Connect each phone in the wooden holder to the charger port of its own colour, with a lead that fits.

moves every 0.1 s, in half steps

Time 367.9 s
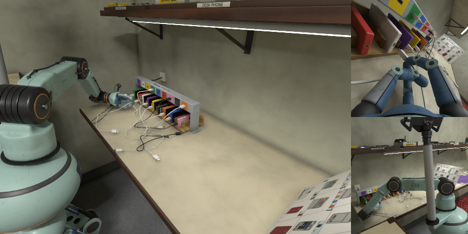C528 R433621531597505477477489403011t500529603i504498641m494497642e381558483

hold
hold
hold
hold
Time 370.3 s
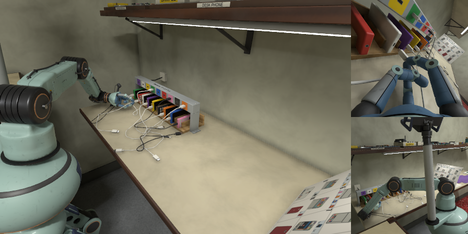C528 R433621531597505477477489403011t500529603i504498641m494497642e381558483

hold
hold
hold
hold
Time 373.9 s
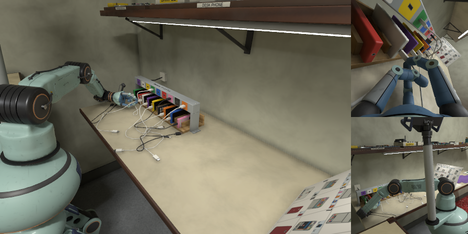C528 R438621535597504475476482405010t500529603i504499641m493498642e384564483

hold
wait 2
R506502503
R506504506
R509502508i488496492
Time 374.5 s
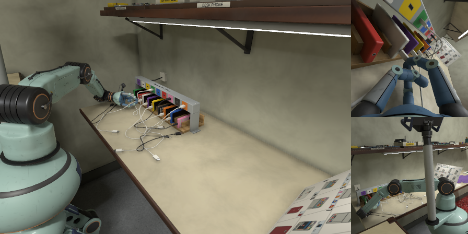C528 R438621535597504475476482405010t500529603i504499641m493498642e384565483

R511502511i488496491
R513502510m514498492
R514500511
R516498513
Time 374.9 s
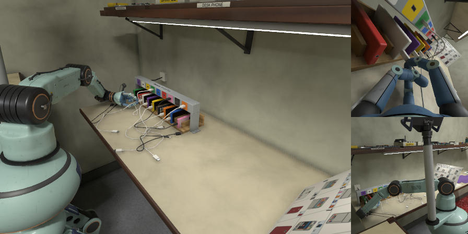C528 R439622537597504475476482405011t500529603i503503641m492501643e384567483

R516500513i489492492m516494490
R513500507i489491491
R508498500m517492489
R506498494
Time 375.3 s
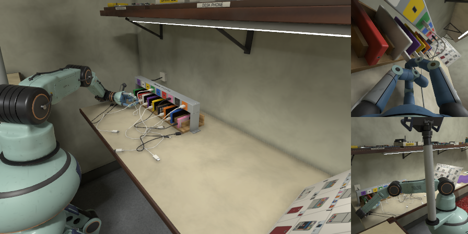C528 R439622537597504475476481405012t500529603i503504641m492502643e384567483

R503500491i488491491m517493489
hold
hold
Ri487494491m517496490
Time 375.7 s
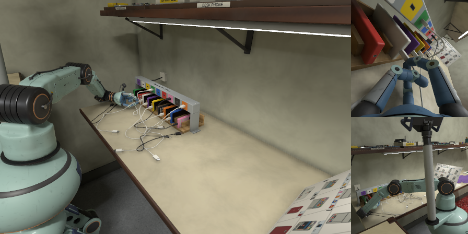C528 R439622536597504475476482405010t500529603i503500640m492498642e384565483

Ri486494489m517495489
Ri505503503m497502501
Ri516510505m486509502
Ri516510504m488509501
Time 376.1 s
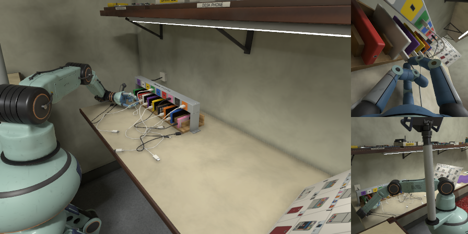C528 R440622536597504475476482405020t500529603i511505643m486501643e384565483

Ri517509503m488508502
Ri506504502m498504503
Ri499500502m503503503
Ri495498501
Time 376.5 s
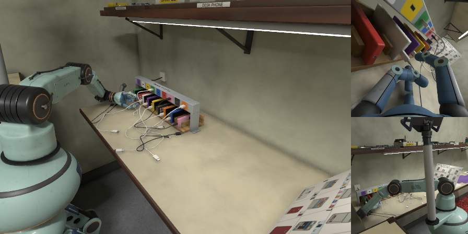C528 R440622536597504475476482405031t500529603i519510646m482508646e384565483

Rm504501501
Ri497499500
hold
hold
R476502516
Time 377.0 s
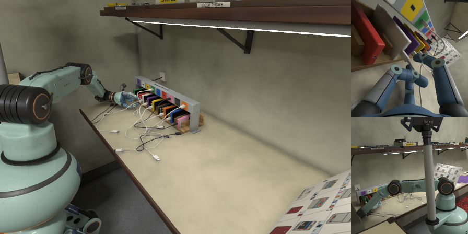C528 R440622536597504475476482405027t500529603i515509646m484509647e384565483

R454502530500498500500
R449492526497484497500
R458480512493470496500
R466474498496462499500
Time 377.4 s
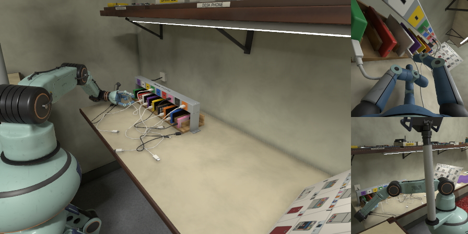C528 R431621541598502483484481403027t500529603i515509646m485509647e378563483

R472474492501458501500
R474472486509454508500
R479478488510460513500
R490488490506480508500
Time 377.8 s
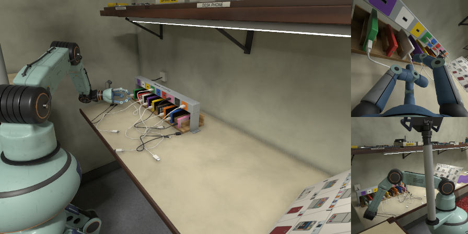C528 R425615540599505516516484403027t500529603i515509646m485509647e376539480

R497498497
hold
hold
R497498497501496501500
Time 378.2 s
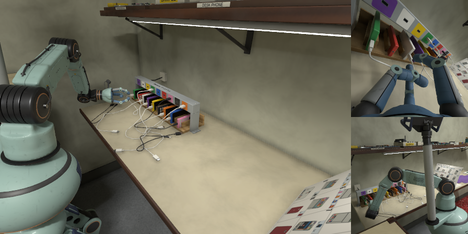C528 R424614540598507521522485403027t500529603i515509646m485509647e376538479

R494494494504490507500
R486482492513476518500
R477472486522464532500
R476472482526464542500
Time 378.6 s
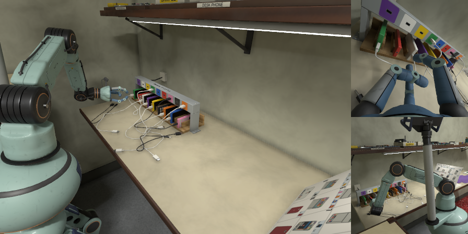C528 R422612539593514534535495407027t500529603i515509646m485509647e378524474

R477476480527468549500
R477480483527474552500
R476484485525480555500
R477488486522486558500
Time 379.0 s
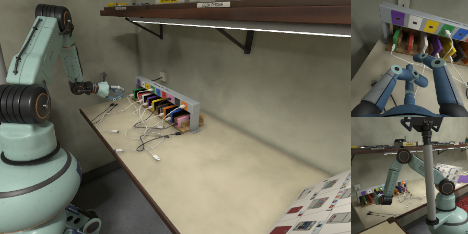C528 R415607535570537561551534421027t500529603i515509646m485509647e383505463

R480492486521490562500
R480496489516494563500
R482502490512498562500
R482510493508502564500
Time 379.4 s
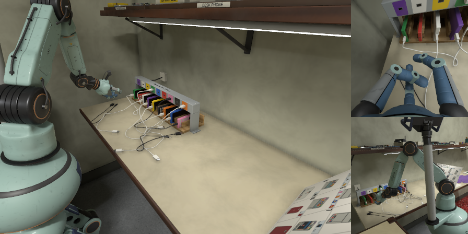C528 R410607533545555570532563429027t500529603i515509646m485509647e390494452

R483520495502504564500
R484530499495508559500
R487538502489510554500
R490538504488510541500
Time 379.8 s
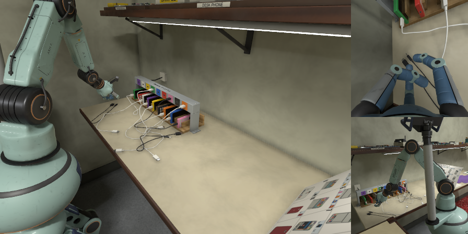C528 R406614533521571567498569427027t500529603i515509646m485509647e396493449

R494536506488508530500
R496534507492504517500
R496530507494502509500
R497520506
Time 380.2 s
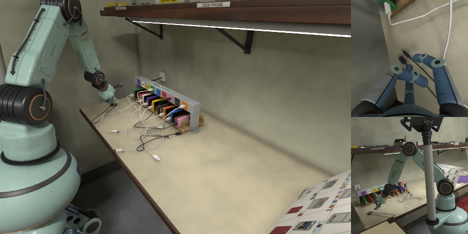C528 R405621533512578561486563423027t500529603i515509646m485509647e398496453

R497508503
hold
hold
hold
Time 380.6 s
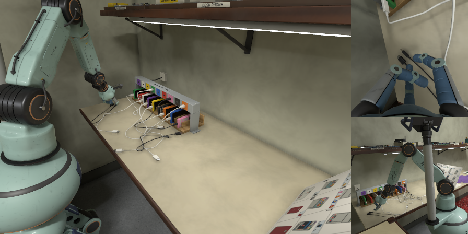C528 R404622534512578561485562423027t500529603i515509646m485509647e398497454

R496512513499498499500
R490524524
R488528530499498501500
R490526527
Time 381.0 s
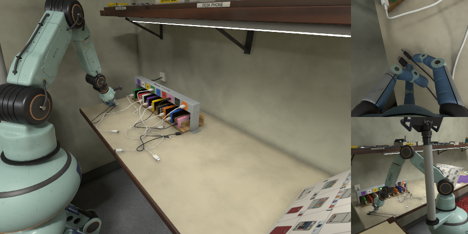C528 R402627538511579560486561422026t500529603i515509646m485509647e397501458

R495524517
R497520506
R500516500
R500512500i500501501m500502500
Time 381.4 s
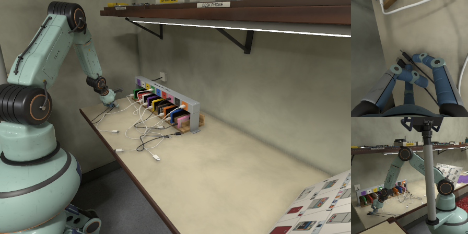C528 R402631540511579560486561422024t500529603i515506645m485506646e397505461

R500512500i500504502m500505501
R500512503i500507503m500508502
Ri502511504m499512503
Ri503515505m499515504
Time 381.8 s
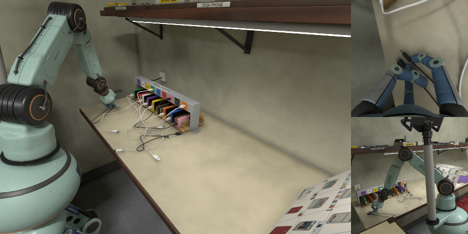C528 R402631540511579561486562423023t500529603i513505646m486506645e397505461

R500512500i505518505m498518505
hold
Ri491495498m509495499
Ri478487487m521487487
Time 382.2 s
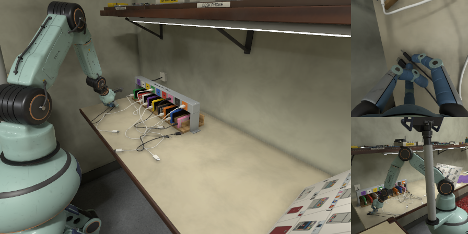C528 R401630540511579561486562423022t500529603i513506647m487507647e397505461

hold
Ri490494493m510495494
Ri487496491m514496491
hold
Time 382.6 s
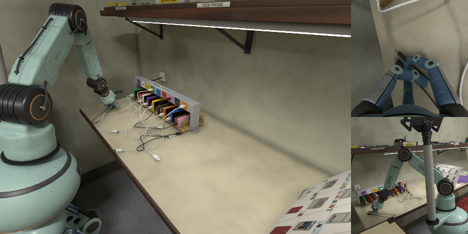C528 R402632540511579560486561422011t500529603i505497642m494497642e397506462

Ri486497491
hold
hold
hold
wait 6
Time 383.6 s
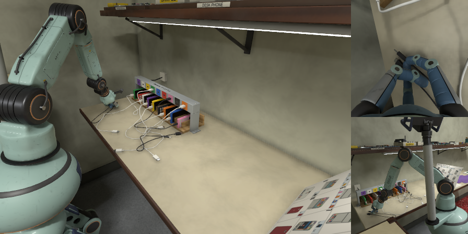C528 R402632540511579560486561422011t500529603i505497642m494497642e397506462

hold
hold
hold
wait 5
R501474499506504494500
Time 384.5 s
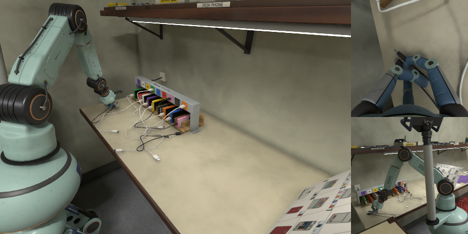C528 R402632540511579560486561422011t500529603i505497642m494497642e397506462

R503448497510508490500
R507442493511512483500
R511452491510518476500
R514466491504524470500
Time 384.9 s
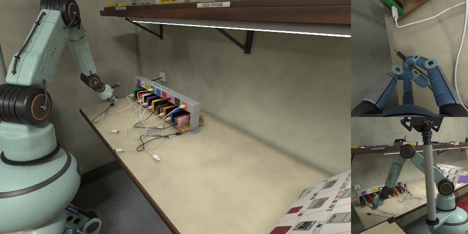C528 R403622539522573564487568428011t500529603i505497642m494497642e393500457

R518478493497528469500
R523488494491530469500
R524494498487532470500
R527502501480538475500
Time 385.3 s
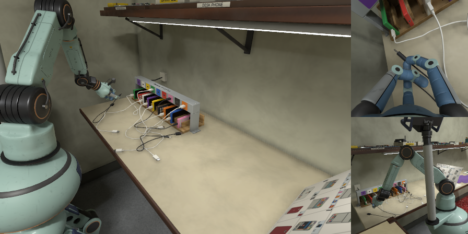C528 R409617537551567554488568428012t500529603i505497642m494497642e386502460

R530508504477542480500
R534514508474546489500
R536520512473548499500
R531522514479542507500
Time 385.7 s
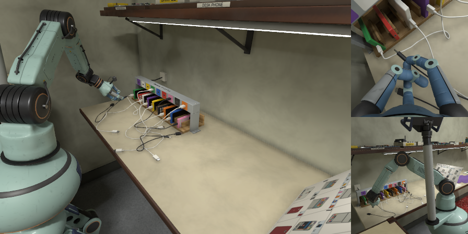C528 R417620538571568518467555423011t500529603i505497642m494497642e383513469

R528520514485532510500
R526516514493520507500
R520512514499512504500
R513506510500506503500
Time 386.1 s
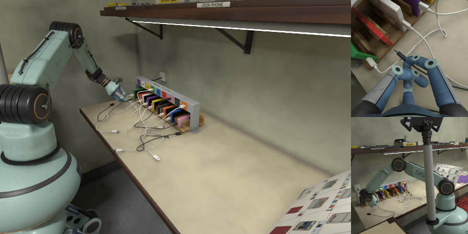C528 R422623540569572500451547427011t500529603i505497642m494497642e386522473

hold
hold
R500500500
hold
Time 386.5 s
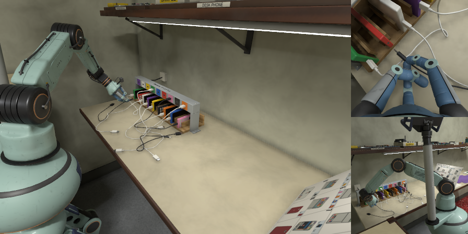C528 R423624541568573500450547427012t500529603i505497642m494497642e387523474

hold
R506498503
R510494504500502500500
R511494506
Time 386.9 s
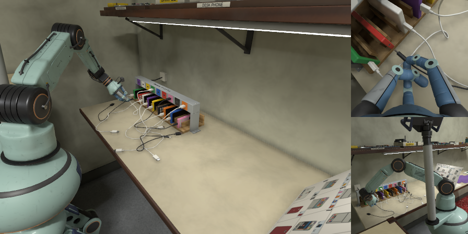C528 R424623541568573499450547427011t500529603i505497642m494497642e387523474

R511494508
R511494508
R511494506
R509498506
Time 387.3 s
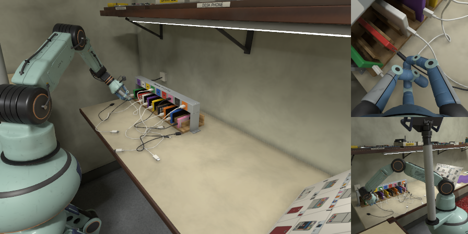C528 R427622543568573499449546427012t500529603i505497642m494497642e388524474

R506504506
R504508504
R503506503
R503506503
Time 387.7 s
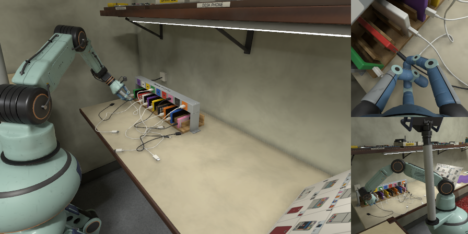C528 R428623544568573499449546427011t500529603i505497642m494497642e389525475

R503504503
R503504503
hold
R503500503
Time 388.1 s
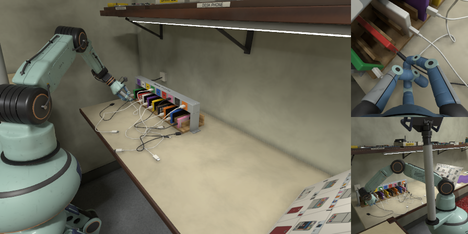C528 R428624544568573499449546427012t500529603i505497642m494497642e389526475

R503498503
R504498504
R504498504
R507498504
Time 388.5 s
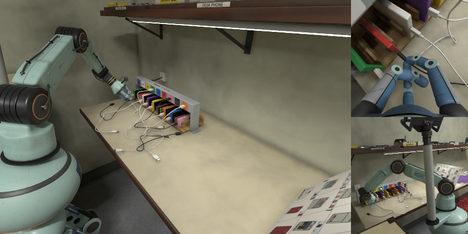C528 R429624545568573499449546427011t500529603i505497642m494497642e389526475

R507498504
hold
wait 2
R503500503
R507500504
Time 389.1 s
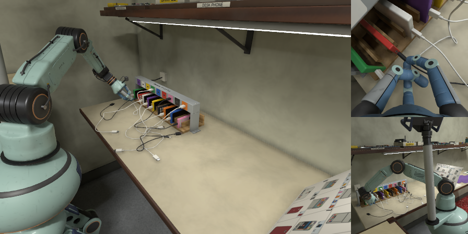C528 R429623545568573499449546427011t500529603i505497642m494497642e390527475

R510498507
R511498508
R511500508
R513500510
